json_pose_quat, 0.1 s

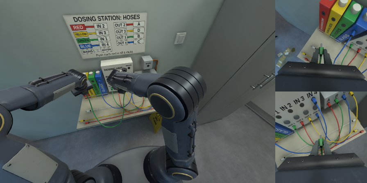R 512 -48 233, 45 -20 -87, -41 -91 -1, 16. L 550 226 240, 45 22 -87, 46 -89 1, 16. Base. Camera 50 -19 707, 66 -17 -73, -25 -97 0
{"right": {"position": [0.512, -0.048, 0.233], "rotation": [0.051, 0.945, -0.202, 0.251], "gripper": 0.016}, "left": {"position": [0.550, 0.226, 0.240], "rotation": [0.056, -0.939, -0.228, -0.252], "gripper": 0.016}, "base": [0.000, 0.000, 0.000]}

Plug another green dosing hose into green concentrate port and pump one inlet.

{"right": {"position": [0.527, 0.002, 0.240], "rotation": [0.032, 0.955, -0.145, 0.257], "gripper": 0.000}, "left": {"position": [0.573, 0.219, 0.233], "rotation": [0.036, -0.951, -0.163, -0.259], "gripper": 0.000}}
